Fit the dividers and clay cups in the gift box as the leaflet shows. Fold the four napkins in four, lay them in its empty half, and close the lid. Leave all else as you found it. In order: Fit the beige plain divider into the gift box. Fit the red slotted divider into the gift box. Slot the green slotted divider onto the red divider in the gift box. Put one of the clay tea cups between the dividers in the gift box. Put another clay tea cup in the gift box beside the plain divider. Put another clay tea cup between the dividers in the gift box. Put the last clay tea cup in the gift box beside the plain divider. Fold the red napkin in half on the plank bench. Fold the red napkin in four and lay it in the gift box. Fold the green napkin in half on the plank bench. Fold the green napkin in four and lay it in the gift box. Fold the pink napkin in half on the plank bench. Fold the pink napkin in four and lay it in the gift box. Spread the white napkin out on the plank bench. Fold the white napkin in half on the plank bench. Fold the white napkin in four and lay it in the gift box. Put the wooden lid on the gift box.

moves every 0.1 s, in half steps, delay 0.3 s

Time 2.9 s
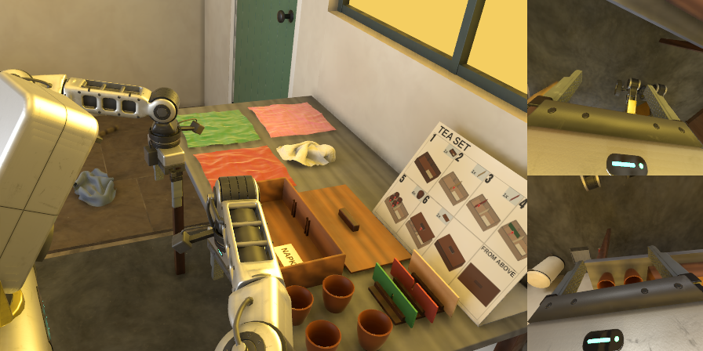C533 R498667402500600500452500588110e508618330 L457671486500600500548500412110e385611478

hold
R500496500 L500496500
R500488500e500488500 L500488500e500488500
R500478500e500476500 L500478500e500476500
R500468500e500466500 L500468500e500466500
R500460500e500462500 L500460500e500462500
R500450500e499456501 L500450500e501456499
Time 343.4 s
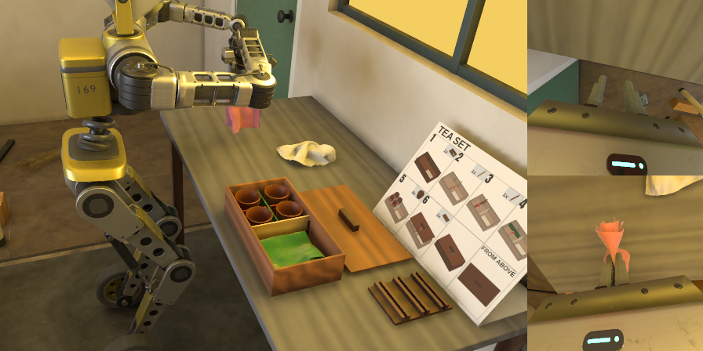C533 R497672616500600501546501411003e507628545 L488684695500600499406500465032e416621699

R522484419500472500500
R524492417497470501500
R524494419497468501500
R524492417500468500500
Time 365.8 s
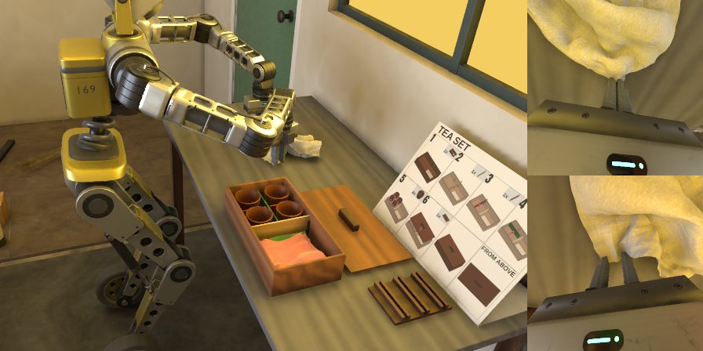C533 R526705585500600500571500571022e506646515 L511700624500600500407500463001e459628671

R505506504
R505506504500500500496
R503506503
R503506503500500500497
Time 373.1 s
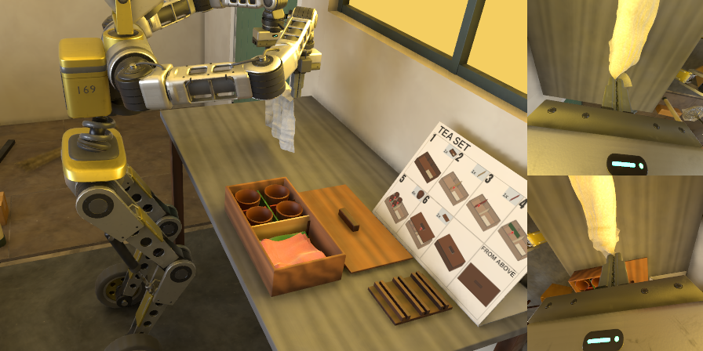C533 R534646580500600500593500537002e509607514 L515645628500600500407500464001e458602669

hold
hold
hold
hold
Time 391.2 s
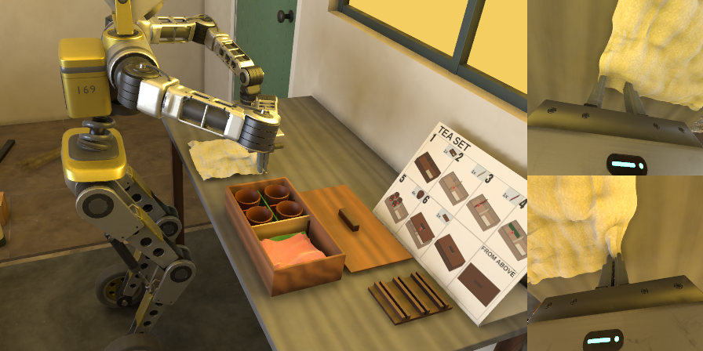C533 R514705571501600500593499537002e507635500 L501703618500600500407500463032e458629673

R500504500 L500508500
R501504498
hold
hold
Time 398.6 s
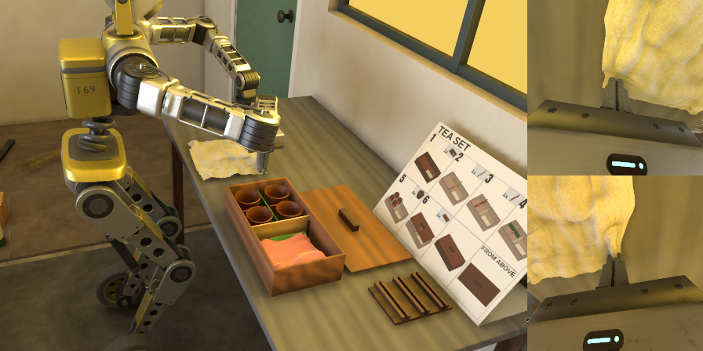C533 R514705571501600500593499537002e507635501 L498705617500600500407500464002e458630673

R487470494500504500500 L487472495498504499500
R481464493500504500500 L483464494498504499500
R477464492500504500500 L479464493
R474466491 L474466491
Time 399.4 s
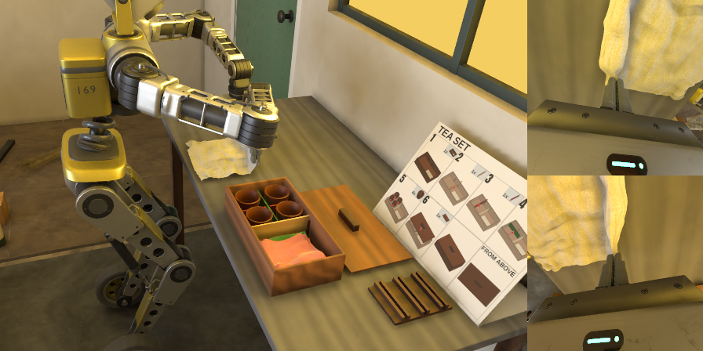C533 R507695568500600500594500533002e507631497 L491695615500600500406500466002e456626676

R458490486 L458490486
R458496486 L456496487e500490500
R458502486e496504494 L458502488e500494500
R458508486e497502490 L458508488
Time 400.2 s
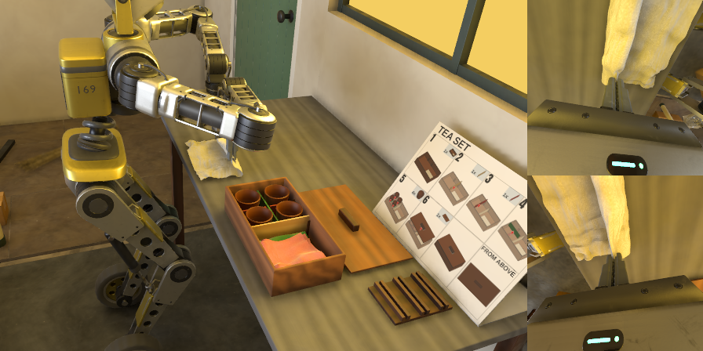C533 R489691562500600500594500533002e505629492 L474692609500600500406500467002e454623678

R474534491 L474534491
R479534493 L479534495
R483530494 L482530496
R489522496 L489522496
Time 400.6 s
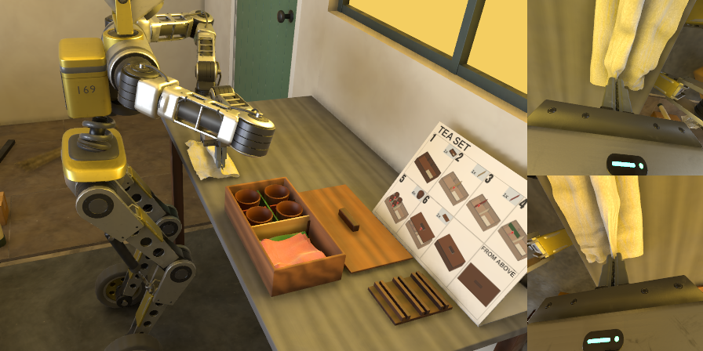C533 R481698559500600500594500533002e504634492 L466699606500600500406499467002e455628676

R492514497 L495514496
R498506499 L498508499
hold
hold
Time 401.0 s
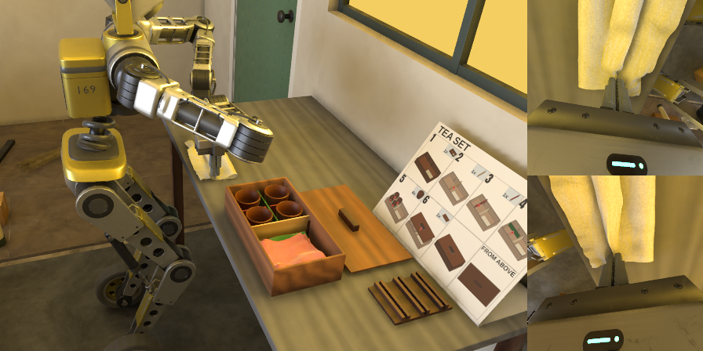C533 R478703558500600500594500533002e503637492 L463704606499600500406499467002e455632676

hold
R504496501 L502494501
R508490503 L504488501500498500500
R511482504 L508480503
R515474505500498500500 L511474504500498500500
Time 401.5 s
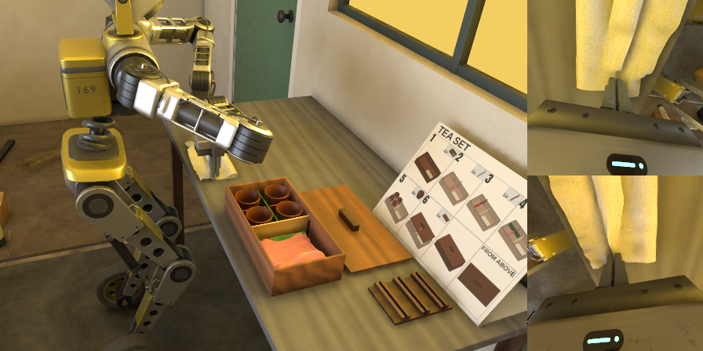C533 R478703558500600500594500533002e503637492 L463704606499600500406499467002e455632676

R520468509500496500500 L513466505
R524462510 L514460507503498499500
R526460509500498500500 L518458508501496498500
R528460510500498500500 L520458509
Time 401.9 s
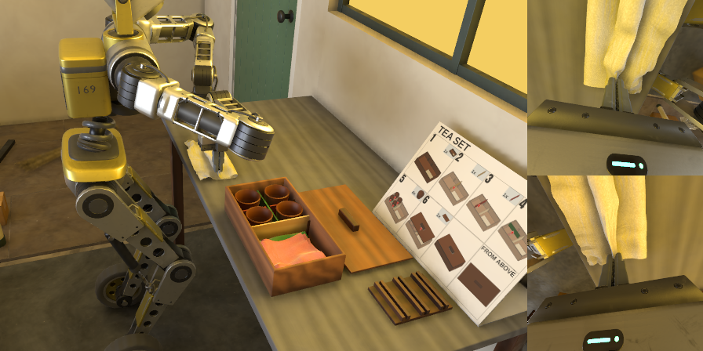C533 R481699559500600500594500534002e504635491 L465699606500600499406499465002e455630676

R530458512 L526458509
R531456513e504488501 L530456510e497466503
R533456514500498500500e506470508 L531454513
R534456512 L533454514
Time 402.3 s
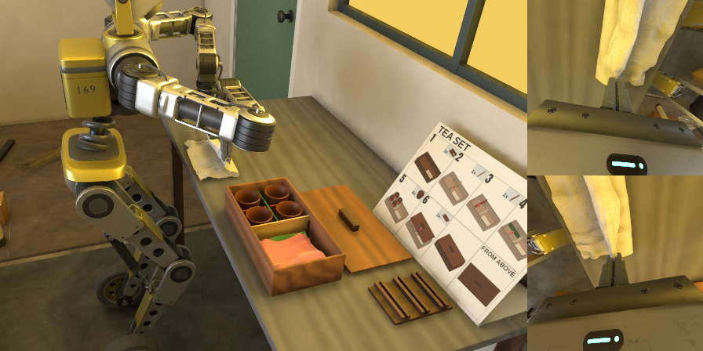C533 R488689562500600500593500536002e505629492 L470688608500600500407500464002e453623678

R535452514 L535454514
R535454514 L537454515
R537456515 L537456515
R537456515 L537456515
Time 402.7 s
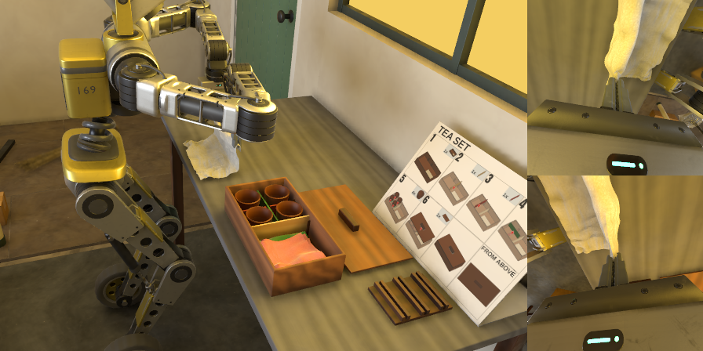C533 R494680565500600500593500537002e506624493 L476679611500600500407500464002e453618679

R537458515 L538456513
R541458516 L539460516
R542460514 L541460516
R541462516 L541460516
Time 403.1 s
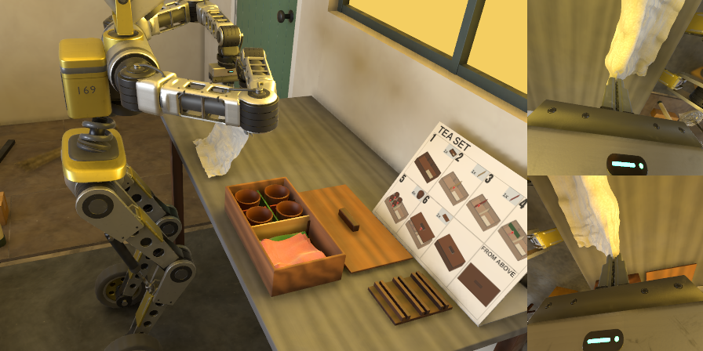C533 R503670568500600500593500537002e507620496 L484669614500600500407500463002e452613679

R543462517 L541460516
R543460517 L543462517e506476487
R541462516 L543462517
R541464516 L541464516
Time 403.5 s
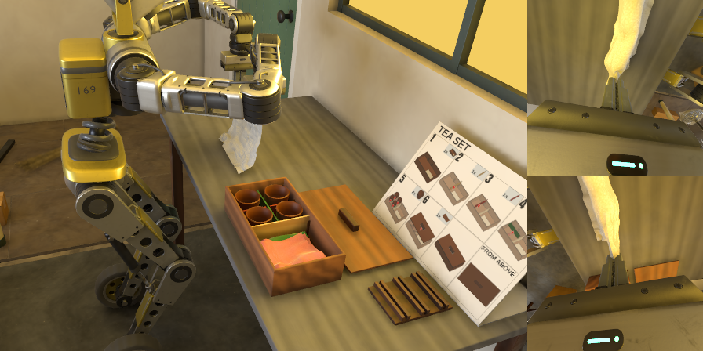C533 R512661571500600500593500537002e508616499 L493660618500600500407500464002e452610678

R541468516 L541468516
R541472516 L541472516
R542476514 L541476516
R541480516 L539480516
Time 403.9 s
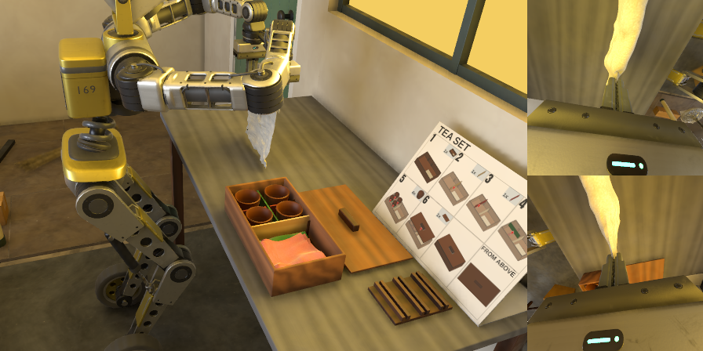C533 R522652576499600500593501537002e509611506 L504652622500600500407500464002e455605674

R537484515 L536484512
R530488510 L530486510
R523492508 L522490510
R514494507 L514494507
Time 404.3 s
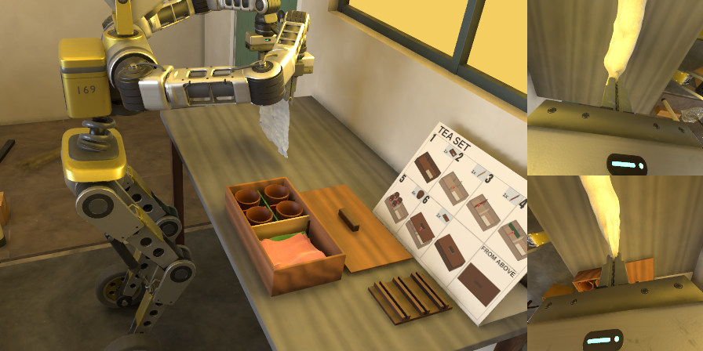C533 R530648579499600500593501537002e509609511 L511647625500600500407500464002e456604672

hold
L502500501
hold
hold
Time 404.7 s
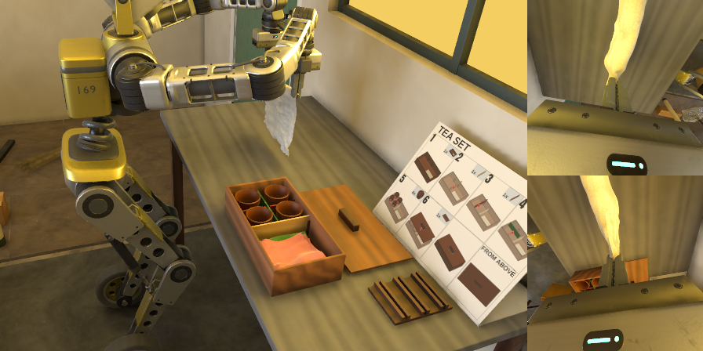C533 R534646580500600500593500537002e510608515 L515645627500600500407500464002e458603669

hold
hold
hold
hold
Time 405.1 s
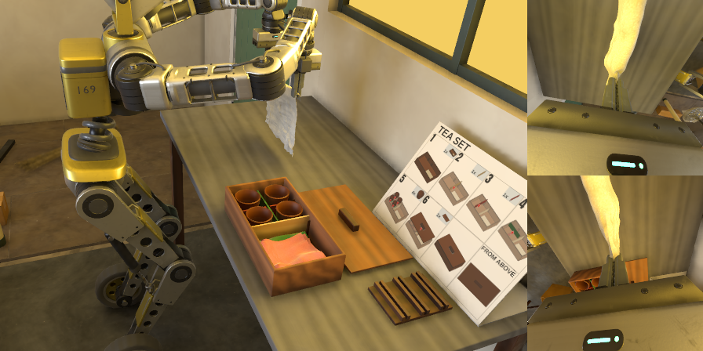C533 R534646580500600500593500537002e510608515 L516645627500600500407500464002e458603669

hold
hold
hold
hold
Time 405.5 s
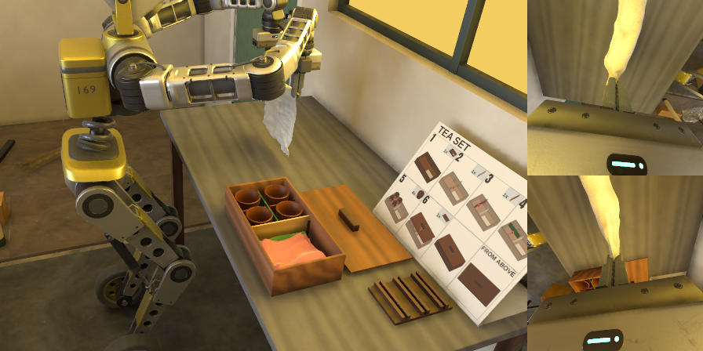C533 R534646580500600500593500537002e510608515 L516645627500600500407500464002e458603669

hold
hold
hold
hold
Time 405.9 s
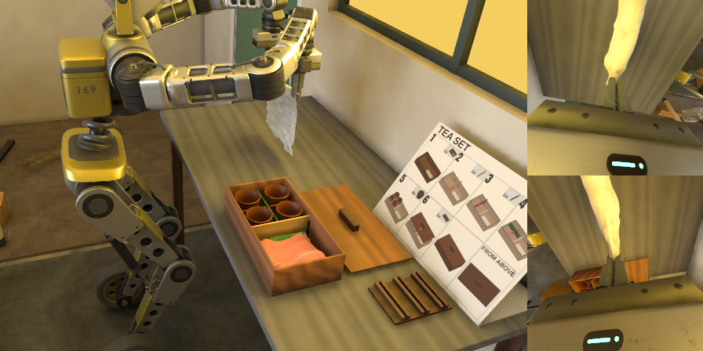C533 R534646580500600500593500537002e510608515 L516645627500600500407500464002e458603669

hold
hold
hold
hold
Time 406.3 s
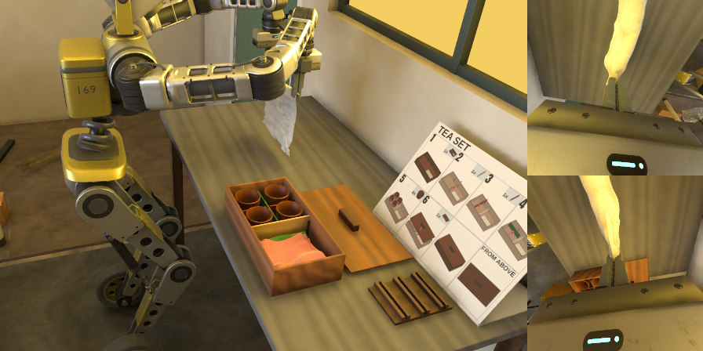C533 R534646580500600500593500537002e510608515 L516645627500600500407500464002e458603669

R500502500 L500504500
R501508498 L500508500
R499516497 L498516499
R497522497 L496524499502498501500
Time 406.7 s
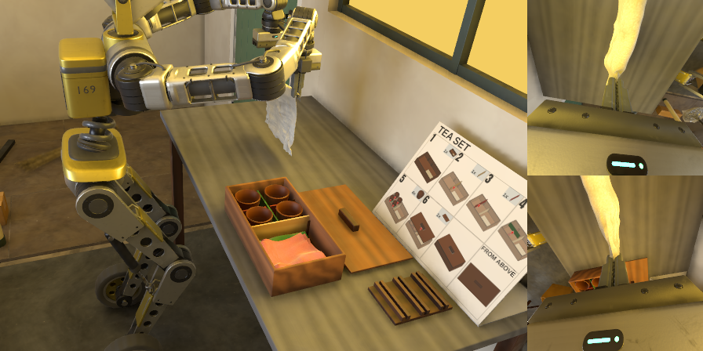C533 R534646580500600500593500537002e510608515 L516645627500600500407500464002e458603669

R493528495 L494530500
R491532495 L490532499e497508508
R485532495 L485534495
R480532491500502500500 L481534493
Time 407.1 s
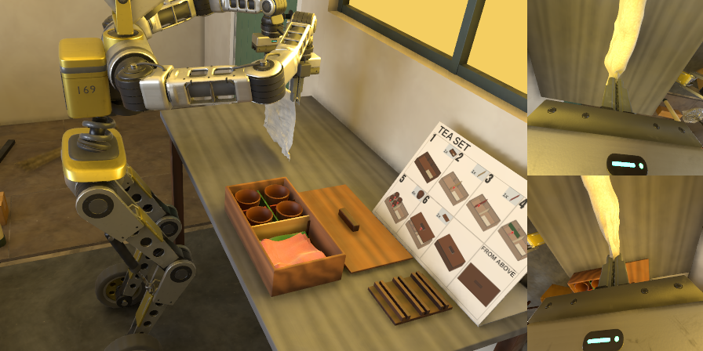C533 R533651579500600500593500537002e510611513 L515650627500600501407500463002e458606670

R474534489 L475534492
R472534490 L470534488
R469534487 L469534487
R467536486 L468534489
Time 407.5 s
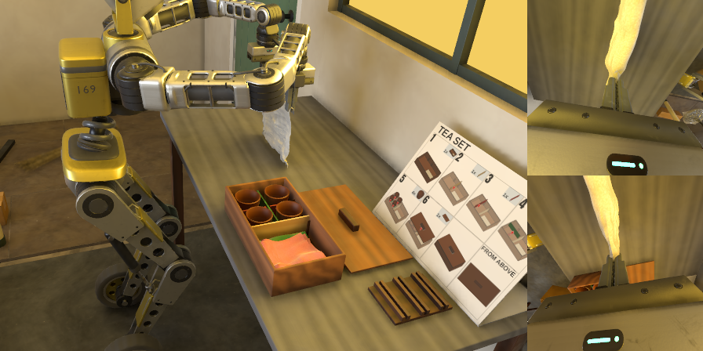C533 R530657578500600500593500536002e510613510 L511657625500600501407500463002e457608672

R467536486 L467536486
R466534488e495510477 L465536486499500502500
R467534486e495508479 L464536488e492510510
R465534486 L465534486
